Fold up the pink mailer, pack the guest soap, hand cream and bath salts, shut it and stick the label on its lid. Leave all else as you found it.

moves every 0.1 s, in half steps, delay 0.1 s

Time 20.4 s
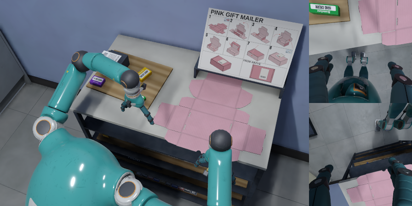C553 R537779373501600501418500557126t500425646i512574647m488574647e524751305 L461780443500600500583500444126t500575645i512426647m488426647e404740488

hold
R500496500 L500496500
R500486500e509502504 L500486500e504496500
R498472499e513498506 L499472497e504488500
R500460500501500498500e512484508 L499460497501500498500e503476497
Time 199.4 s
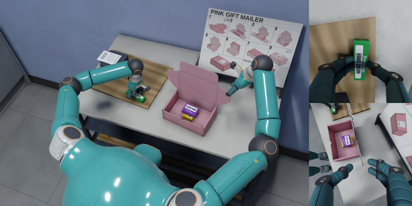C553 R562763458468591527567501574034t500474645i512525647m488525647e573735372 L452812495486598510441500419025t500520645i512478646m488479646e391752461

L500500500
hold
Li500511497
hold
L500496500
L500470500
L503440501
L509428500500510500500
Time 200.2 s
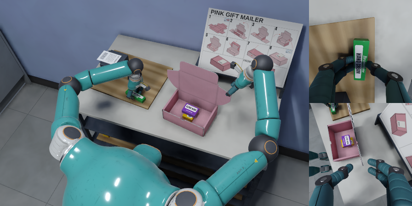C553 R562763458468591527567501574034t500474645i512525647m488525647e573735372 L452807496486599510441500419025t500520645i512478646m488479646e391749462

L516436497500524500500
L526454494500536500500
L532470493500544500500
L535478494500548500500
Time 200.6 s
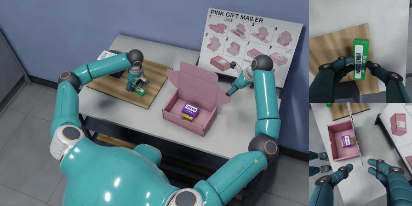C553 R562763458468591528567501574034t500474645i512525647m488525647e573735372 L456795495489599513426500433025t500520645i512478646m488479646e393745463

L537478493500548500500
L538478491500548500500
L540478490500548500500
L553484481500548500500
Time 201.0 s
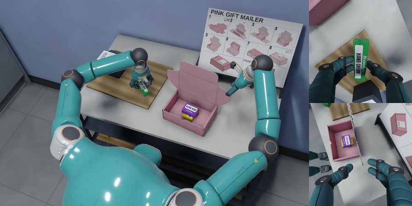C553 R562763458468591528567501574034t500474645i512525647m488525647e573735372 L465790493494598516407500464025t500520645i512478646m488479646e398743464

L572488470500548500500e546490504
L587494460500546500500
L597498453500544500500
L602502449500544500500
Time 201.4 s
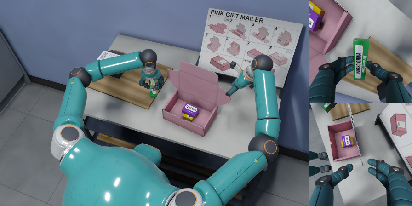C553 R562763458468591528567501574034t500474645i512525647m488525647e573735372 L482788486500598517400500500025t500520645i512478646m488479646e411742464

L601502447500542500500
L601502447500542500500
L603502446501542497500
L604500448501542497500
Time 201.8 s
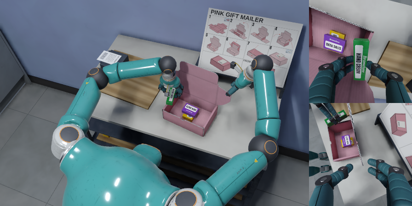C553 R562763458468591527567501574034t500474645i512525647m488525647e573735372 L504788474505599516405500532025t500520645i512478646m488479646e430742461

L595500452500540500500
L557500470500524500500
L519500489
hold
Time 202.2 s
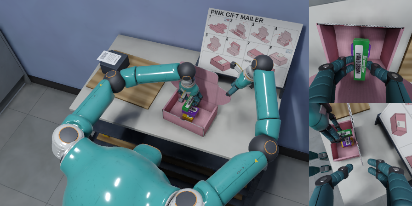C553 R562763458468591528567501574034t500474645i512525647m488525647e573735372 L521789466509599515415500553025t500520645i512478646m488479646e442742457

L498500501499500498500
hold
L500508500
L498544501
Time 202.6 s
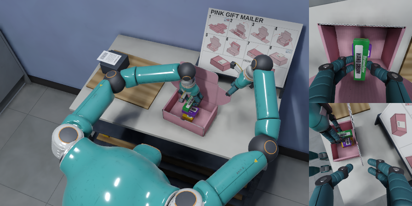C553 R562763458468591528567501574034t500474645i512525647m488525647e573735372 L521789466510598515415500553025t500520645i512478646m488479646e441742457

L498578501
L500572500e496530497
L500542500
L500518500
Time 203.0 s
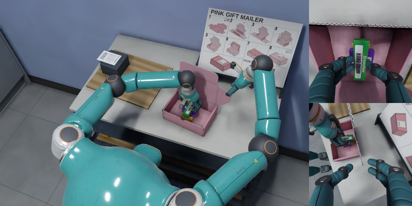C553 R562763458468591527567501574034t500474645i512525647m488525647e573735372 L521802466509599514415500553025t500520645i512478646m488479646e441748456

hold
hold
hold
hold
Lt500490496i500508497m500509497
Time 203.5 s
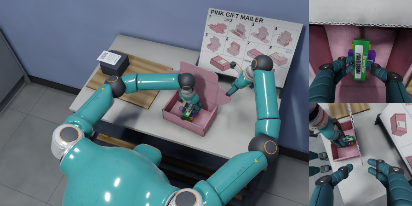C553 R562763458468591527567501574034t500474645i512525647m488525647e573735372 L521803466510598514415501553026t500521645i512478646m488478646e441749456

Lt500496499i500503499m500503499
Lt500501500i500499500m500499500
Lt500502500i500498500m500498500
Lt500503500i500497500m500497500
Lt500504500i500496500m500496500
Lt500508500i500494500m500494500
hold
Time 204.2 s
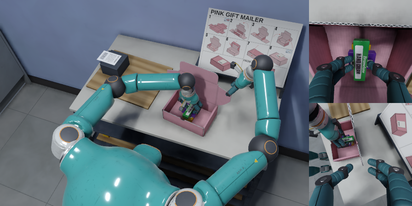C553 R562763458468591528567501574034t500474645i512525647m488525647e573735372 L520804466509598514415500553036t500527645i512473646m488473646e441749456

hold
hold
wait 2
L500494500
L500464500
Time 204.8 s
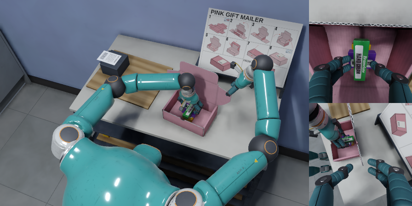C553 R562763458468591528567501574034t500474645i512525647m488525647e573735372 L520804466509598514415500553043t500531645i512470646m488471646e441749456

L492434502500498500500
L456436501495486498500
L420454499488472497500
L402468503485462496500
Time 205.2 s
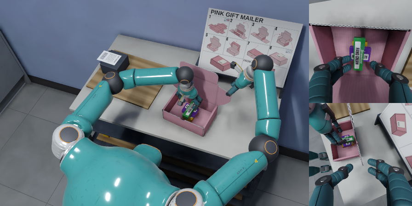C553 R562763458468591528567501574034t500474645i512525647m488525647e573735372 L514792466510599513411503546043t500531645i512470646m488470646e432744460

L402472509483458497500
L419476517480456496500
L441478524480454496500
L451478528482454495500
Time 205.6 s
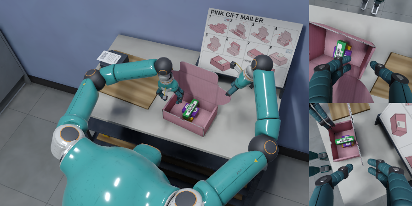C553 R562763458468591528567501574034t500474645i512525647m488525647e573735372 L495785468511599503402511515043t500531645i512470646m488470646e415745464

L455478531482456495500
L453478531482456495500
L453478531482454495500
L457478530482454495500e453488500
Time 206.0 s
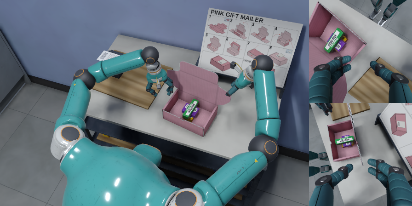C553 R562763458468591528567501574034t500474645i512525647m488525647e573735372 L485780475516599495403514479043t500531645i512470646m488470646e404744464

L464476531482456495500
L487474537482456495500
L512472543482456495500
L530472543482456495500
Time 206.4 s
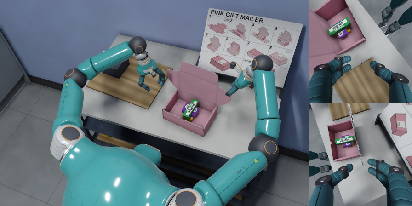C553 R562763458468591528567501574034t500474645i512525647m488525647e573735372 L480775482523596488417513446043t500531645i512470646m488470646e401742464

L538470546484454494500
L540470547484454494500
L538470546484456494500
L538470546484456494500
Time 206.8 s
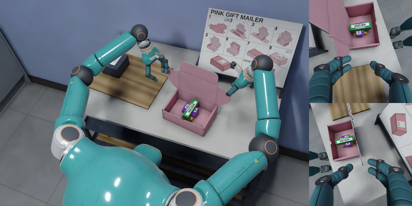C553 R562763458468591528567501574034t500474645i512525647m488525647e573735372 L488768493532593484441506419043t500531645i512470646m488470646e411738465

L536472543484458494500
L523484524491474495500
L506496508
L499500503
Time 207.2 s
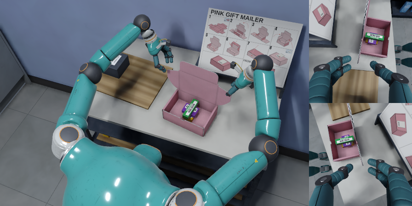C553 R562763458468591528567501574034t500474645i512525647m488525647e573735372 L494763500539591484462500407043t500531645i512470646m488470646e417735464

hold
hold
R497504499500508500500t500504500i500496500m500495500 L502502499500498500500t500496500i500504500m500504500
R492510497500516500500t500505500i500495500m500494500 L502506499t500495500
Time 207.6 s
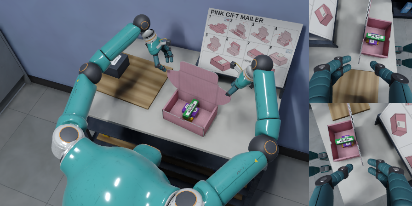C553 R562763458469591528567501574033t500474645i512525647m488525647e574736371 L494763500539591484462500407043t500531645i512470646m488471646e417736464

R489512496500518500500t500505500i500495500m500494500 L503510496498498501500i500504500m500504500
R488514497498516501500t500505500i500495500m500494500 L506514495499496503500t500495500i500504500m500504500
R488522503498512501500t500505500i500495500m500494500 L511526495t500495500i500504500m500504500
R489536510t500505500i500495500m500494500 L515536495i500504500m500504500
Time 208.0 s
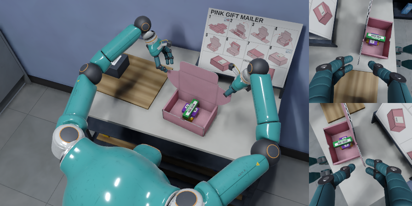C553 R560766457472591531576501565020t500480645i512519647m488518647e575739369 L495766499539591485465499406032t500525645i512476646m488476646e417737464

R489542514t500505500i500495500m500494500 L519542493t500496500i500504500m500504500
R487538515t500505500i500495500m500495500 L518538491t500496500i500504500m500504500
R490534507t500505500i500501500m500496500 L509524496t500496500i500504500m500504500
R495532503t500505500m500498501 Lt500496500i500504500m500504500
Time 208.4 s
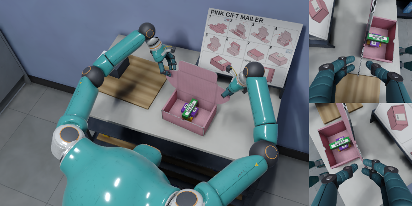C553 R558770460473590533577500563005t500487645i512512644m488507645e574741370 L499774497538591485465499406022t500520645i512480646m488480646e419742463

R495530503t500505500i500505503m500499502 L502500504t500496500i500504500m500504500
Rt500505500i500507504 Lt500496500i500504500m500504500
Rt500503500m500504502 Lt500496500i500504500m500504500
Rt500505497i500495498m500499499 Lt500496500i500504500m500504500
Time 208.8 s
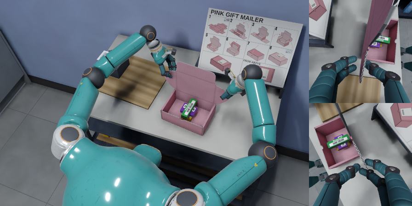C553 R557775460472591531577502564002t500492646i512519647m488504646e574743370 L499775498538591484465499406013t500515645i512485646m488485646e419742464

Rt500512493i500488495m500492495 Lt500501500i500504500m500504500
Rt500518489i500482493m500486493 Li500504500m500504500
Li500504500m500504500
R500500500500502500500t500508496i500491497m500493497 L500502500500498500500i500504500m500504500
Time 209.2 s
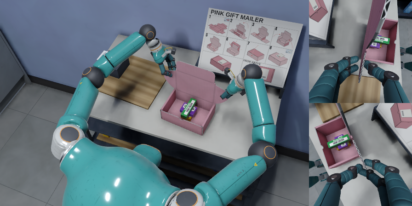C553 R557774460472591531577502564000t500499642i512513645m488501644e574743370 L499774498539591485465499406009t500516646i512489646m488489646e419742464

R496500497502512499500e507498488 L497500495499484498500i500504500m500505500
R493500495502522499500t500515491i500487494m500487493 L497500488499470498500i500504500m500505500
R489500492502526499500i500486494m500486493 L496500487500466500500t500499500i500499500m500501500
R490502494500526500500t500516491 L496504487500466500500t500492497i500504498m500504498e468504502
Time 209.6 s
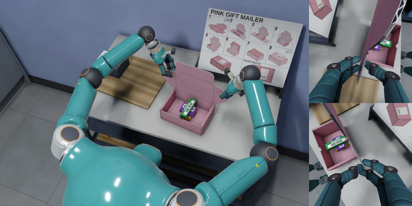C553 R556774460477591535584501554000t500499642i512511645m488501644e575743367 L499774496541591491479499402005t500516646i512494646m488494647e413743464

R492500493500526500500m500485493 L498502486500464500500t500483493i500511495m500511494
R491500495502528499500 L498502486500464500500t500476488i500517492m500519490
R490500494502528499500i500487494 L498502486500466500500t500480489i500513493
R488500494500526500500t500515490m500484492 L498500487500464500500t500480490m500522489
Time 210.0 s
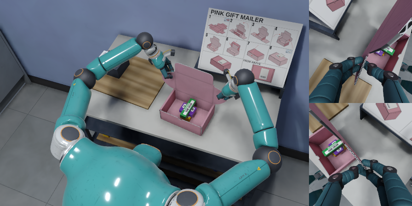C553 R555774458485591539594500535000t500500642i512510645m488501645e577744365 L498775494542591503506500400000t500511644i512499644m488493646e407744464

R488502493502528499500 L499500485502464499500i500511494
R485502492502532499500 L500500482502464499500
R478502491504534500500t500515491 L502502477501466497500t500481490i500512494
R470502492506534499500 L506502471505466496500
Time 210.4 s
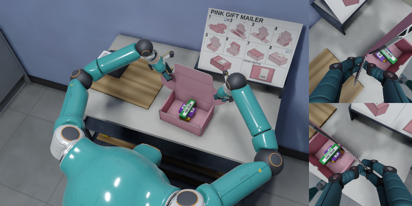C553 R553774456495590543599499512000t500501641i512510645m488501645e578745363 L497775491540590515533502405000t500510644i512498644m488493646e404744464

R459504493509532496500i500486494 L510504462505466493500
R449506496513530494500e493504512 L516508455509468491500t500482491i500515492
R445510497518526491500i500484493 L520512450514474487500
R448514498523520489500 L525516450519480484500i500517491m500518490e505520497
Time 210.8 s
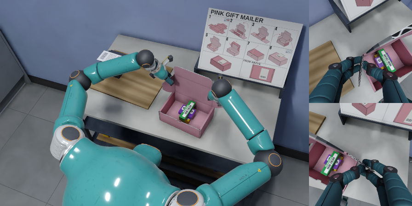C553 R546775455510587549599496487000t500503641i512512646m488501645e577746365 L498775484539586532556505417000t500510644i512496645m488495646e404747464

R452520497527514487500 L520522453523484482500e503526496
R458524491531508485500 L513526458524490480500t500483491i500519490e495534494
R461528488531502485500 L508532461526498481500t500482490i500518492m500516492
R467532487530498483500t500508495 L503534465529504482500
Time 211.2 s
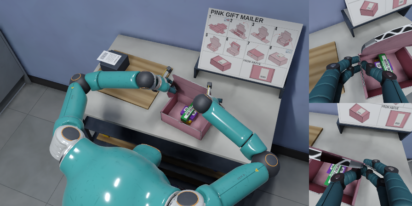C553 R539778452526572564596489474000t500508638i512516646m488501645e576753363 L499778477545572552567511427000t500508643i512490645m488496645e401753462

R472536487530496483500e494558483 L503538470529506482500
R474540488529494482500t500506496e487576477 L502540472527506483500e479568479
R477542489529494482500e482584471 L501538475527506483500e478582468
R481542487529494482500e480584463 L499536476529506482500e472586460
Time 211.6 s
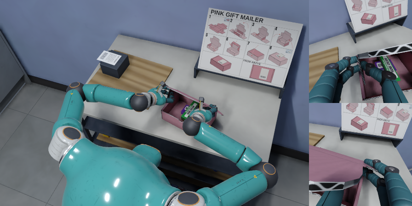C553 R536784448535552578594482470000t500509637i512516646m488501645e575767357 L496785472554552567569518430000t500507643i512489646m488495646e395767457

R489544486529494482500e478582450 L495536480530508483500e463582451
R495544485526494481500e480572445 L490534485529508486500e460572448
R496530491516496488500e487544464 L494520492518504491500
hold
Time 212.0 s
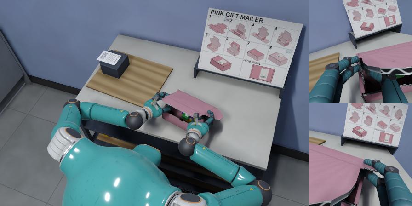C553 R535790444538530587592475468000t500507638i512515646m488500645e572780347 L494792469561530573570524432000t500509644i512491645m488496646e387781448

L502502499503502501500t500481489i500518493m500514492
R499510503
hold
hold
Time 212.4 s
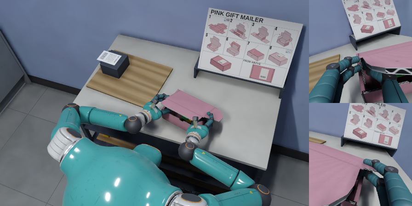C553 R535790444538529588591475468000t500507638i512514646m488500645e572780347 L494791469561528574570524433000t500509644i512492646m488496646e387782448

Rt500498500i500488495m500495496
Rt500482505i500501499m500512501
Rt500469508i500509501m500519502
Rt500468508i500512501
Rt500473507i500512502m500517503
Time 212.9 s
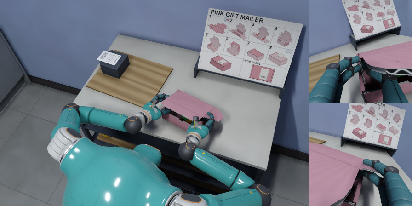C553 R534791444538529588592475469007t500490643i512519646m488510645e572781347 L494791469562528574570524433000t500509644i512492646m488496646e387782448

Ri500508500m500511501
Rt500497500i500506500
hold
Ri500502500m500502500 Lt500480488i500517493
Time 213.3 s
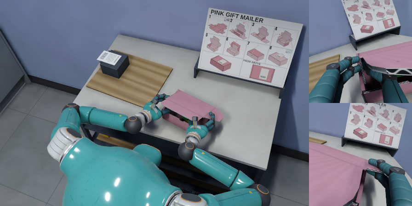C553 R534791444538529588592475469035t500474646i512528647m488523647e571781347 L494792469562528574570524433000t500509644i512492646m488497646e387782448

hold
Ri500499500
hold
Ri500498500
hold
Ri500498500
Ri500498500
Ri500498500 Lm500513493
Ri500497500
hold
R500502496498500501500 L502500499497502504500
R491486476491496504500i500497500e499508485 L504494500494504505500
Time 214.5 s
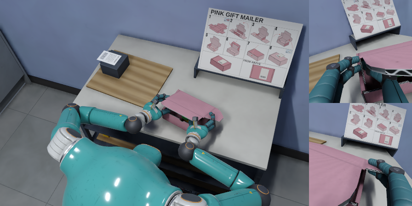C553 R534791444538529588592475469034t500474645i512526647m488525647e572781347 L494792469561529573569524432000t500509644i512492646m488497646e387781448

R484468457483492506500e505502482 L508486503488506508500
R486462453481490507500e514484491 L513474505480508514500
R494466461479492508500e521468499 L515472508471510518500
R511470463473492509500 L513476509475508517500
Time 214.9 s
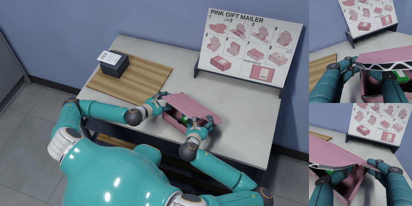C553 R531784434530543585595477478031t500474645i512523647m488522646e574778345 L497787470562544565564520425000t500509644i512493646m488497646e390773454

R527472463465490510500m500504500 L509482509482502513500
R533476462459490511500i500500499 L507490510486500513500
R536472465459488511500m500506501 L508486512486500513500t500479487m500513493
R541470478466484508500i500500499m500507501 L510480520477500518500i500514494
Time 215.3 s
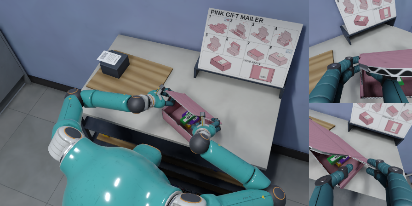C553 R537779426519567572598481493032t500474645i512525647m488522646e582764341 L499784471559557558561516422000t500509644i512494646m488496646e395766458

R543466497475478503500m500507501 L513474523472500520500
R553458514478468500500i500501500m500503501 L511480514479500517500
R563450525479460499500m500499500 L509488509487500511500
R559450540480456501500m500497500 L512486516480500514500
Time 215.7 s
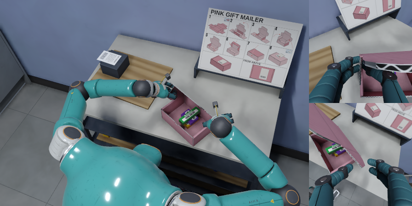C553 R548770428503579561596481519035t500474645i512524646m488528647e587751336 L501780474551572548559511420000t500508643i512494646m488495646e401758461

R547458557480456501500 L518478524470500521500
R533472577481456498500 L519478526470500521500e553454512
R521484585483460497500 L517482521477500518500t500480488m500517492
R509492556490476498500 L508488512486500509500
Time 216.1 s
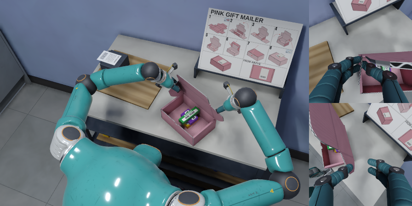C553 R556763443485587547585486551034t500474645i512525646m488525647e584744351 L505776479539586532558504419000t500509643i512495645m488494646e411750463

R502496517
hold
hold
R501502502500500500500
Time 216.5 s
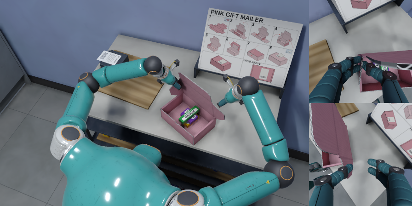C553 R556763445484588546583486554034t500474645i512525646m488525647e583743353 L505775479538587530558503419000t500509643i512495645m488494646e412749463

R501502502
L498500501
L498500501
hold
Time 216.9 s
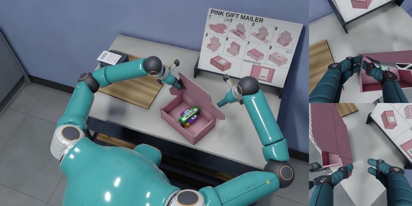C553 R556763445484588546583486555034t500474645i512525646m488525647e583744353 L505776479538587530558503419000t500509643i512495645m488494646e412749463

hold
R478516464502500495500 Li500512495
R460532435504500489500
R465540450504500489500
R477542484
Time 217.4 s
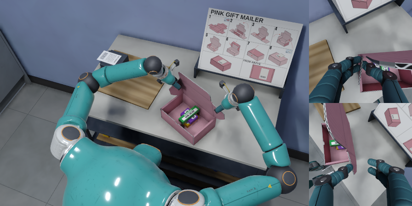C553 R551767437489587547582481554034t500474645i512525646m488525647e585747346 L505776480538587530558503419000t500509643i512495646m488494646e412749463

R486546509499500498500
R493542519
R497524512
hold
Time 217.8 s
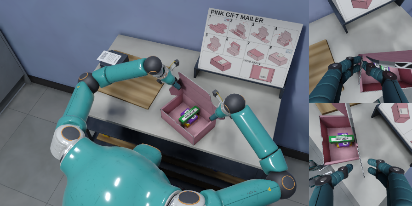C553 R548776439491588547582480554034t500474645i512525646m488525647e584751347 L505776480538587530558503419000t500509643i512495646m488494646e412749463

hold
hold
Rt500504500i500497500m500495500 Lt500484491i500509496m500513494
Ri500496500 Lt500495497i500503499m500505498
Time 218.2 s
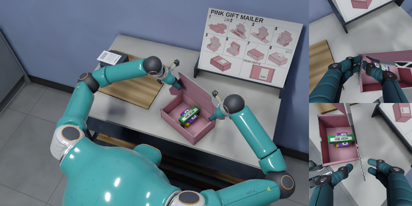C553 R548776439491587548582480554032t500475645i512524646m488524647e584751347 L505776480538587530558503419000t500509643i512495646m488494646e412749463

Rt500505500i500496500m500495500 Lt500501500i500499500m500499500
Rt500504500i500496500m500495500 Lt500502500i500498500m500498500
Rt500504500i500496500m500495500 Lt500502500i500496500m500497500
Rt500504500i500496500m500495500 Lt500503500i500495500m500497499
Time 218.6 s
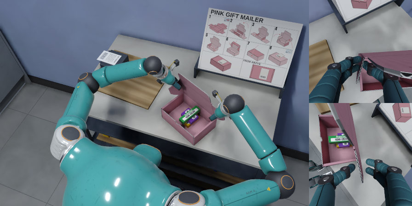C553 R548776439490587548582480554021t500480645i512519646m488518647e584751347 L505776480538587530558502419003t500512644i512493646m488490647e412749463

Rt500504500i500496500m500495500 Lt500508501i500491501m500492499
Rt500504500i500496500m500495500 Lt500508501i500492501m500492499
Rt500499500i500496500m500494500 Lt500505501m500493499
Rt500499500i500496500m500494500 Lt500500501i500497500m500498500
